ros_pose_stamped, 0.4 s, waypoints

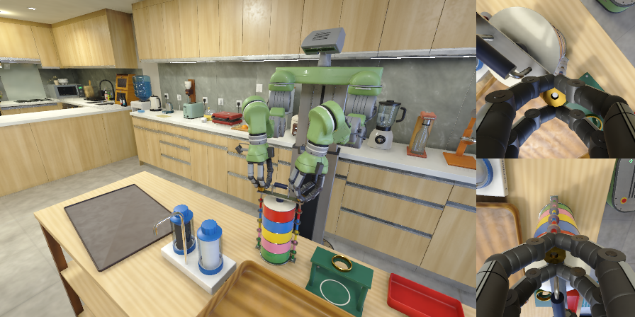R 649 -62 279, 0 14 -99, -100 7 1, 0, tips 19 -5 146, 18 5 146, -18 5 146, -18 -5 145. L 652 77 278, 0 -14 -99, -61 78 -11, 0, tips 19 4 144, 18 -6 146, -18 -5 145, -18 5 146. Base. Camera 1290 181 642, -82 -43 -37, -47 88 1
right_pose: {position: {x: 0.6492, y: -0.0623, z: 0.2791}, orientation: {x: -0.679, y: 0.731, z: 0.050, w: 0.050}}
right_gripper: {position: 0.0000}
right_thumb: {thumb_x: 0.0187, thumb_y: -0.0055, thumb_z: 0.1461}
right_index: {index_x: 0.0184, index_y: 0.0050, index_z: 0.1455}
right_middle: {middle_x: -0.0184, middle_y: 0.0052, middle_z: 0.1459}
right_ring: {ring_x: -0.0184, ring_y: -0.0053, ring_z: 0.1446}
left_pose: {position: {x: 0.6516, y: 0.0771, z: 0.2784}, orientation: {x: 0.323, y: -0.944, z: 0.068, w: 0.025}}
left_gripper: {position: 0.0000}
left_thumb: {thumb_x: 0.0190, thumb_y: 0.0040, thumb_z: 0.1443}
left_index: {index_x: 0.0184, index_y: -0.0063, index_z: 0.1463}
left_middle: {middle_x: -0.0184, middle_y: -0.0055, middle_z: 0.1448}
left_ring: {ring_x: -0.0184, ring_y: 0.0051, ring_z: 0.1461}
base: {forward: 0.0000, left: 0.0000, turn_left: 0.000}

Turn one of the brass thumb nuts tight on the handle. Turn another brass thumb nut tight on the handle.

right_pose: {position: {x: 0.6506, y: -0.0637, z: 0.2765}, orientation: {x: -0.257, y: 0.964, z: 0.065, w: 0.015}}
right_gripper: {position: 0.0004}
right_thumb: {thumb_x: 0.0187, thumb_y: 0.0097, thumb_z: 0.1391}
right_index: {index_x: 0.0184, index_y: -0.0149, index_z: 0.1356}
right_middle: {middle_x: -0.0184, middle_y: -0.0154, middle_z: 0.1352}
right_ring: {ring_x: -0.0184, ring_y: 0.0114, ring_z: 0.1363}
left_pose: {position: {x: 0.6522, y: 0.0776, z: 0.2770}, orientation: {x: -0.153, y: -0.986, z: 0.070, w: -0.007}}
left_thumb: {thumb_x: 0.0181, thumb_y: -0.0070, thumb_z: 0.1396}
left_index: {index_x: 0.0184, index_y: 0.0157, index_z: 0.1354}
left_middle: {middle_x: -0.0184, middle_y: 0.0125, middle_z: 0.1358}
left_ring: {ring_x: -0.0184, ring_y: -0.0141, ring_z: 0.1355}
base: {forward: 0.0002, left: -0.0003, turn_left: 0.000}
